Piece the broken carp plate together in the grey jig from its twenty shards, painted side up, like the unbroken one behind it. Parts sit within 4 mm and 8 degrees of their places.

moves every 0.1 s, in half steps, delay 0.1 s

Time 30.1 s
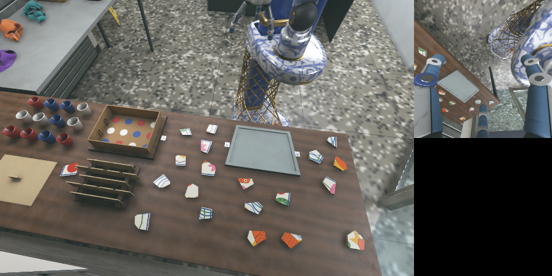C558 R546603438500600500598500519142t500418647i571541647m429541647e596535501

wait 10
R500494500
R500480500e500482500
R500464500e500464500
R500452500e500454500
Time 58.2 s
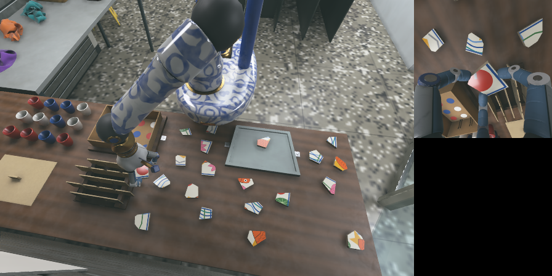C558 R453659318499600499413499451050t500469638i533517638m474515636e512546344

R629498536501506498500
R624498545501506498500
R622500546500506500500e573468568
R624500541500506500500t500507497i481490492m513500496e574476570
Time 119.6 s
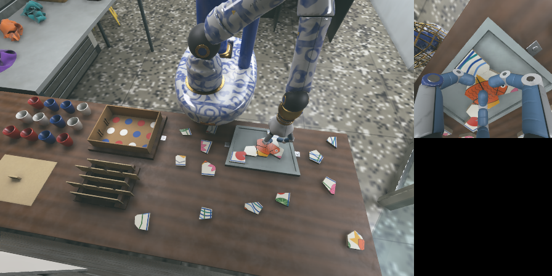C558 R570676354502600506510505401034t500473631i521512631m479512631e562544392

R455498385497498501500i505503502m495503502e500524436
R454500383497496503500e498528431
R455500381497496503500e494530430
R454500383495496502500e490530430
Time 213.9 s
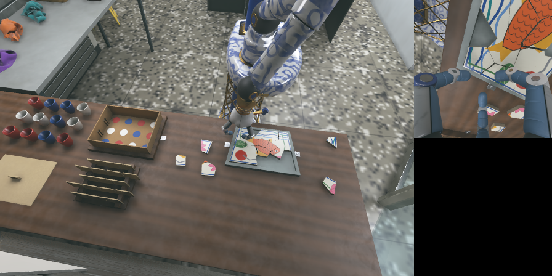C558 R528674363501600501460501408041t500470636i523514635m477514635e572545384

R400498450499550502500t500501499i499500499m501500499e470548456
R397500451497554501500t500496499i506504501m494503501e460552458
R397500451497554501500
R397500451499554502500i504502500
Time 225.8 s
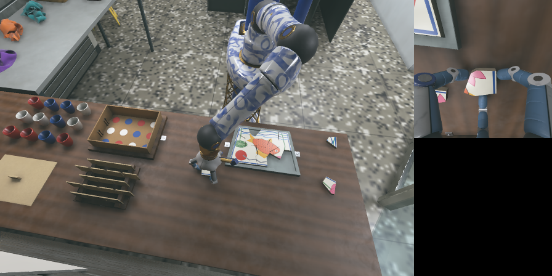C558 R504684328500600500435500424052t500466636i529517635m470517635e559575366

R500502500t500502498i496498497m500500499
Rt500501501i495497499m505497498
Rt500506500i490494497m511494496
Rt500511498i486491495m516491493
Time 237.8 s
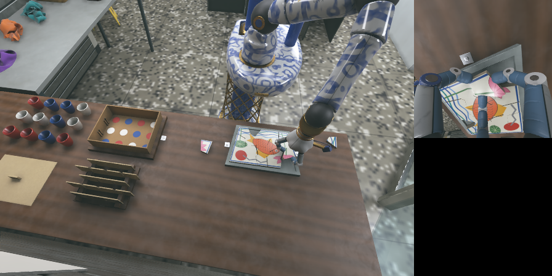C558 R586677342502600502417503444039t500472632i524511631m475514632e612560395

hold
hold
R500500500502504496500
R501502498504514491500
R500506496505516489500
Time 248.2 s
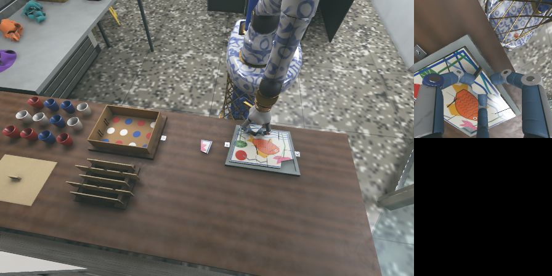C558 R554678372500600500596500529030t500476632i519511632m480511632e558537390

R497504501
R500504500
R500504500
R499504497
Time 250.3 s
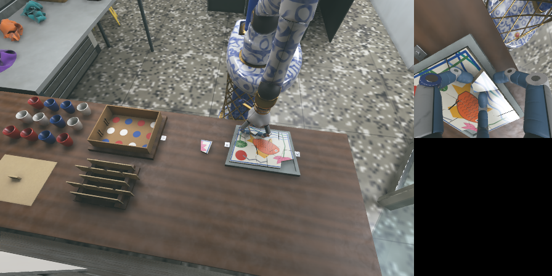C558 R553680371500600500596500529040t500472633i525514632m476514633e558538389

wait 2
R500490500
R500480500
R500478500
R500482500
R500490500
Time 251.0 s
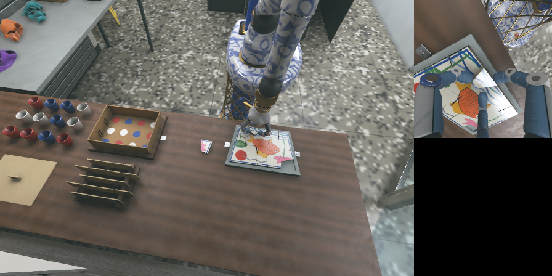C558 R553676371500600500596500529040t500472633i525514632m476514633e559535392

hold
hold
R500500500
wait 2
R500492500
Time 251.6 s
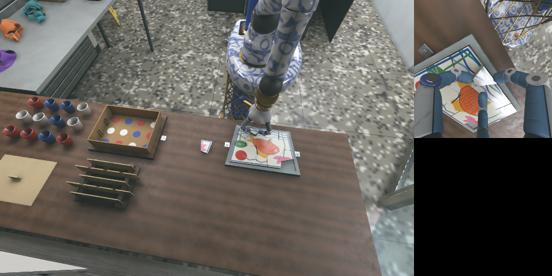C558 R553675371500600500596500529040t500472633i525514632m476514633e559535392

R500488500
R500490500
hold
hold
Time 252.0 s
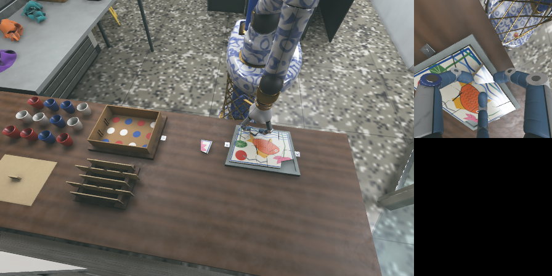C558 R553674371500600500596500529040t500472633i525514632m476514633e559534394

hold
R499500497498498499500t500499500i500501500m499501500
R500500496499494497500
hold
hold
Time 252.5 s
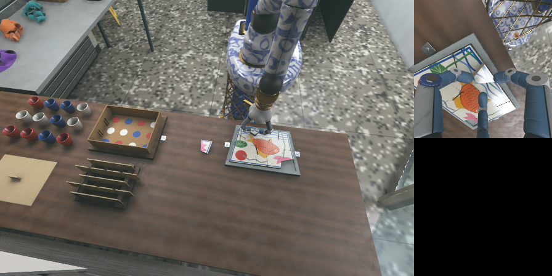C558 R553674370501600500595500531042t500471633i525514632m475514633e558534394

hold
R500502500
R500506500
R500510500
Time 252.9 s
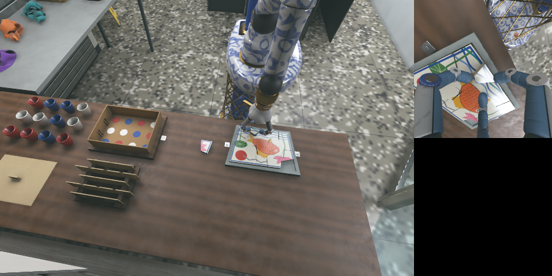C558 R553675370501600500595499531042t500471633i525515632m475515633e558534393

R499512502
R499512502
R500510500
R500510500
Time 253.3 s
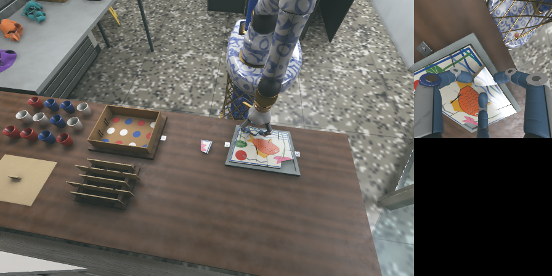C558 R553677370501600500595499531042t500471633i525515632m475515633e557536391

R500512500
R500512500
R499510497499500502500
R500504496499496502500
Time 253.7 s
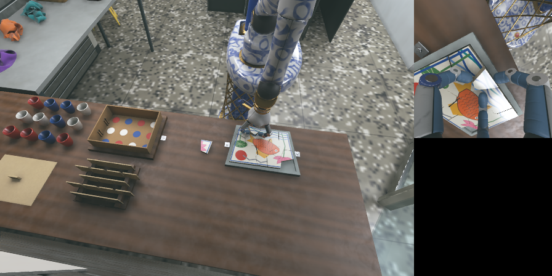C558 R553679370500600500595500531042t500471633i525515632m475515633e557538389

R499502493500494500500
R500500491500492500500
R500500491500494500500
R500498496500496500500
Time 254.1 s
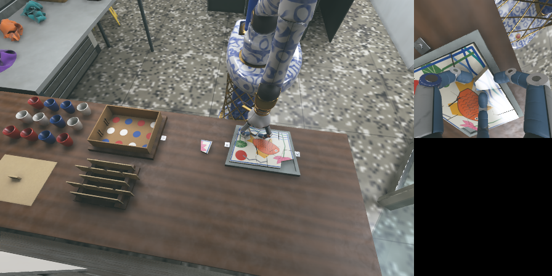C558 R553679368500600500593500536042t500471633i525515632m475515633e557538388

hold
R500500500
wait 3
R499498502
R500494504
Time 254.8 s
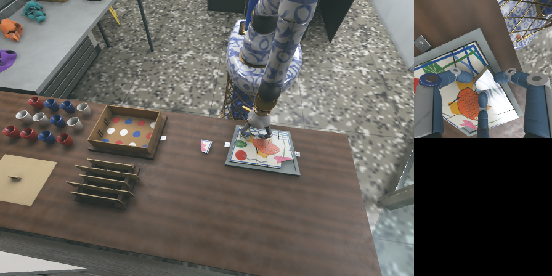C558 R553679368500600500593500536042t500471633i525515632m475515633e557538389

R500486504
R501480503
R500484500
hold
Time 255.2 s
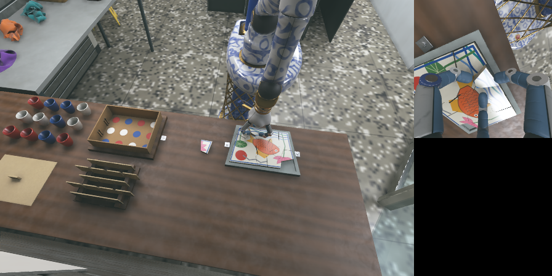C558 R553676369500600500593500536042t500471633i525515632m475515633e558536391

hold
hold
hold
R500490500
R500482500
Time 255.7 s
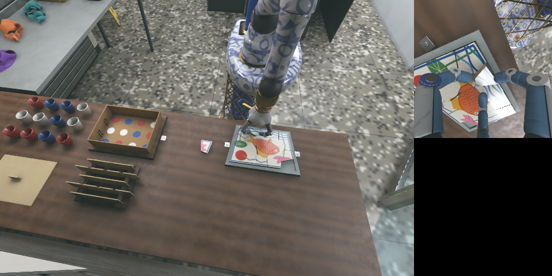C558 R553675369500600500593500536042t500471633i525515632m475515633e558535392

R500484500
hold
hold
hold
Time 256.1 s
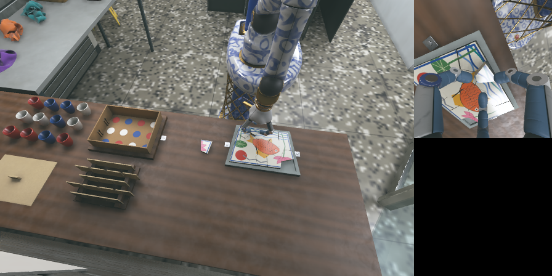C558 R553673369500600500593500536042t500471633i525515632m475515633e558534394

R500500504500510500500
R499500506500520500500
R499500506500522500500
R500500504502518501500
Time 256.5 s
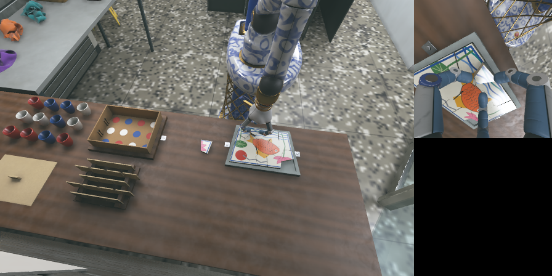C558 R553674370500600500597500526042t500471633i525515632m475515633e558534394

R501498503502510501500
hold
hold
hold
R500504500
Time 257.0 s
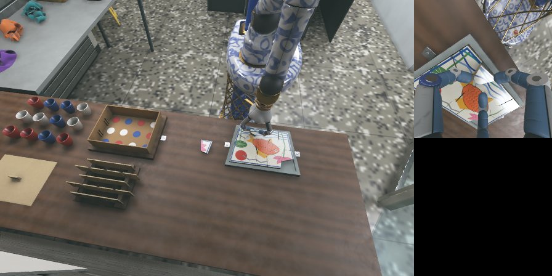C558 R553673370500600500598500522042t500471633i525515632m475515633e559534394

R500508500
R500510500
R499512502
R499512502
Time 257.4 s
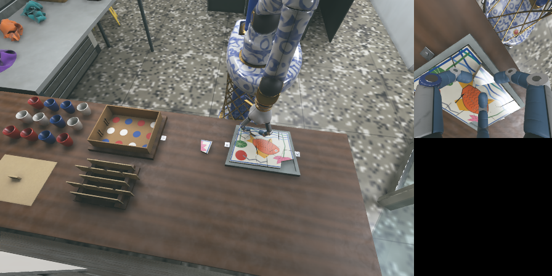C558 R553675370500600501598500522042t500471633i525515632m475515633e559535392

R500510500
R500510500
R500512500
R500512500
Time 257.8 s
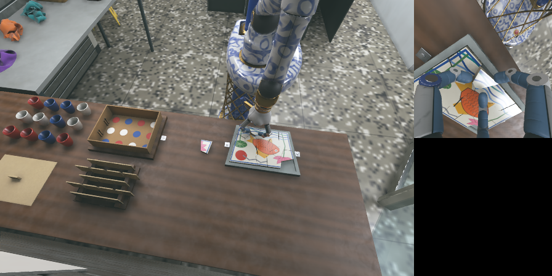C558 R553678371500600501598500522042t500471633i525515632m475515633e558537390

R500510500
R504506502
R508502501
R512500503
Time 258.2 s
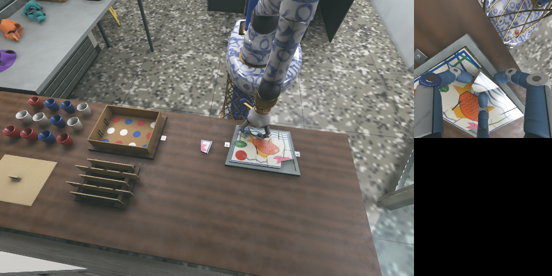C558 R554679371500600500598500522042t500471633i525515632m475515633e558538389

R512500503
hold
hold
hold
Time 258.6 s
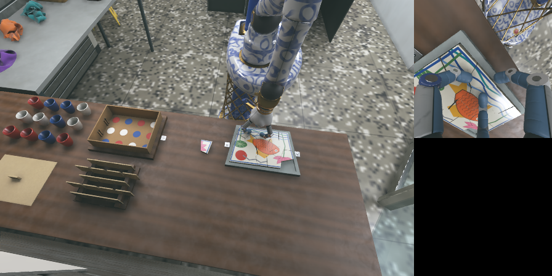C558 R555679371500600500598500522042t500471633i525515632m475515633e559538389

R498498499
R496494500
R496486500
R498480499
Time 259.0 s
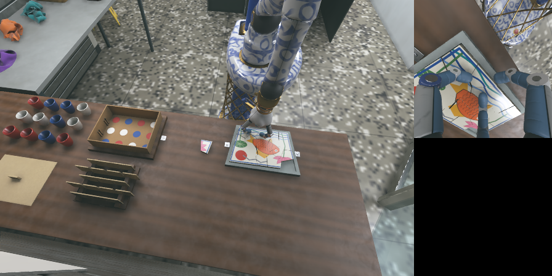C558 R555678371500600500598500522042t500471633i525515632m475515633e559537390

R500484500e509488513
Re508496506
hold
hold
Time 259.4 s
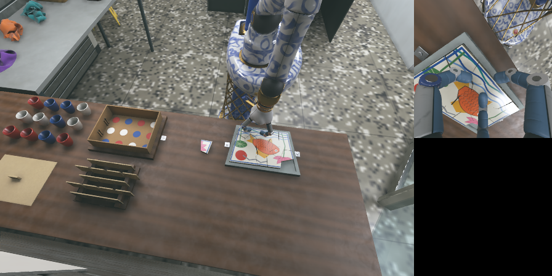C558 R555676371500600501598500522042t500471633i525515632m475515633e560536392

hold
R485498495498512499500t500496501i503502501m497502501
R467494490498526499500
R450494484500544500500t500497501
R440496482500558500500
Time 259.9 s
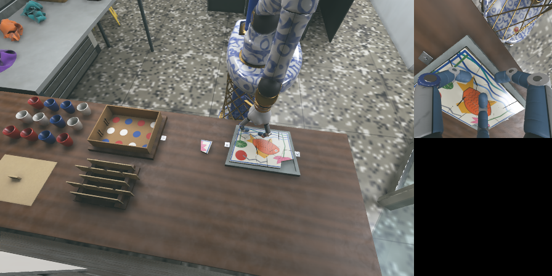C558 R549675369500600500600500505049t500467634i527516633m472516634e557535392

R434498481500568500500
R431500482499574502500
R434500481499578502500i501500500e496514485
R436500482499578502500
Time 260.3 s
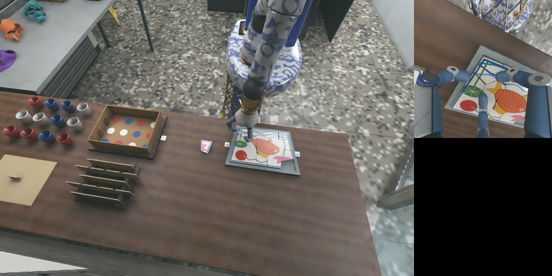C558 R536675366500600500592500460049t500467634i528517633m472516634e553538390

R436500482500578500500
R438500483500578500500
R436500482499578502500
R436500482499576502500
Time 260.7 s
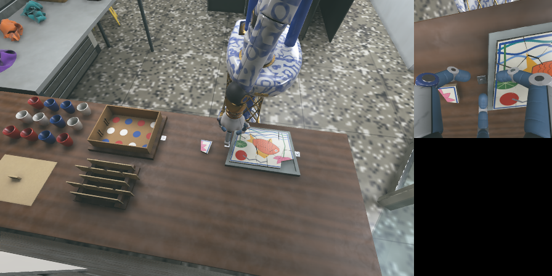C558 R521675361500600500549500413050t500467634i528517633m472516634e552542386

R434502481499576502500
R432506480499576502500e496536470
R436508482499566502500e493538471
R442510483500554500500e487536475
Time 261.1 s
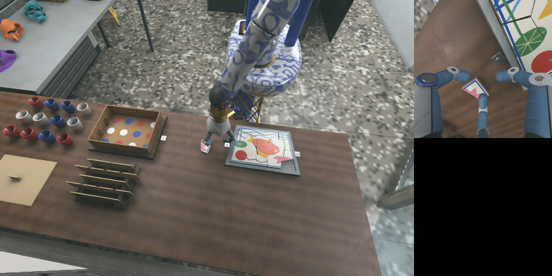C558 R509676358500600500503500400050t500467634i529517633m472516634e550549380

R457516487500536500500
R475520493499520502500
R488512497499508502500
hold
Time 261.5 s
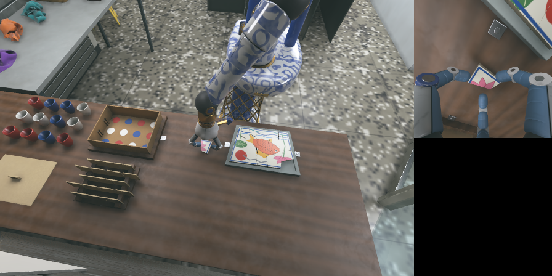C558 R501680355500600500480500402050t500467634i529517633m472516634e548554376

R500500500
hold
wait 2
R500510500
R500522500
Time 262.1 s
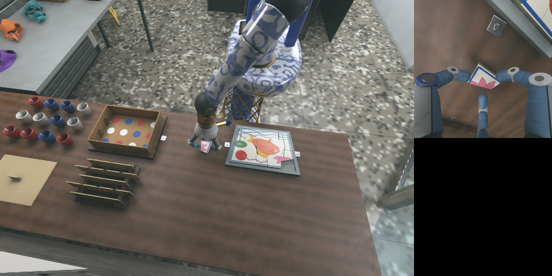C558 R501680355500600500480500402050t500467634i529517633m472516634e547554376

R500526500
R500522500
R500512500
R500504500
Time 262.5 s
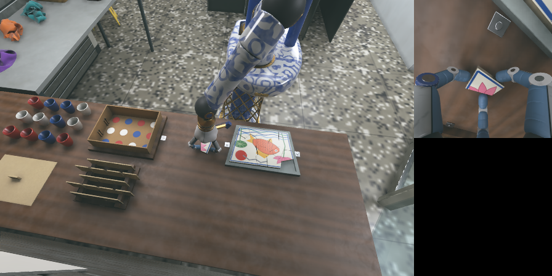C558 R501685355500600500480500402050t500467634i529517633m472516634e546557375

hold
hold
Rt500505499i495497499m504498499
hold
hold
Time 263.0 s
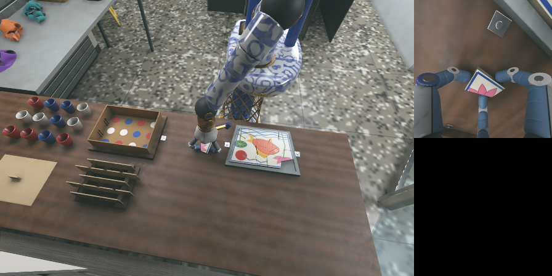C558 R501685355500600500480500402044t500471633i526515633m474515633e545557375

Ri495497500m504497499
Rt500499500i497498499m504497498
Rt500503498i492495495m509494495
Rt500508496i487493492m514493492
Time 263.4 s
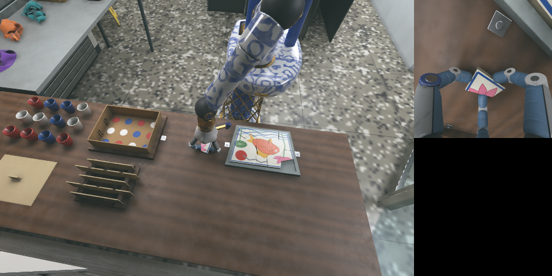C558 R501685355500600500480500402040t500470633i524513632m475513632e545557375

Rm514493492
hold
hold
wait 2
R505480498500502500500
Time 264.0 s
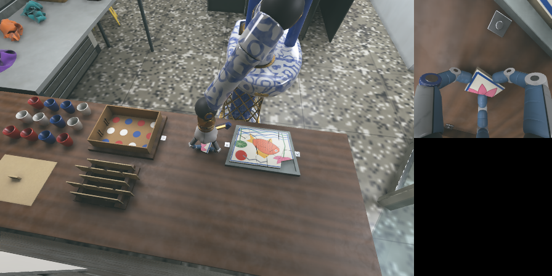C558 R501685355500600500480500402040t500471632i524513632m475513632e545557375

R518460495500508500500
R548452486500520500500
R576458477500534500500
R599472470499546502500e597486509
